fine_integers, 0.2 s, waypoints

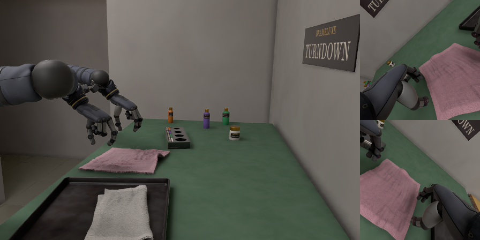R 480 -14 101, 4 -2 -100, 93 -37 4, 47, tips 15 16 124, 24 77 126, 6 77 125, -10 40 66, -22 39 60. L 574 162 101, 5 -1 -100, -94 35 -5, 47, tips 15 -16 124, 23 -78 126, 6 -77 126, -10 -40 66, -21 -39 60. Base. Camera 532 -1087 404, 19 96 -21, 98 -20 1
47996,-1392,10127,25703,17464,320,4663,1515,1568,12444,2397,7715,12579,615,7747,12514,-966,4042,6613,-2152,3920,5969,57356,16158,10134,-17730,25552,-564,4688,1484,-1575,12423,2342,-7779,12556,622,-7748,12557,-984,-4047,6630,-2073,-3909,5976,0,0,0

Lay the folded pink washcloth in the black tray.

48062,-1680,10166,25906,17157,285,4670,1523,1571,12446,2395,7735,12581,611,7753,12510,-968,4044,6542,-2122,3923,5927,55769,16270,10152,-17239,25984,-487,4725,1496,-1540,12417,2339,-7785,12554,619,-7755,12553,-992,-4069,6624,-2096,-3906,5918,-12,0,-3
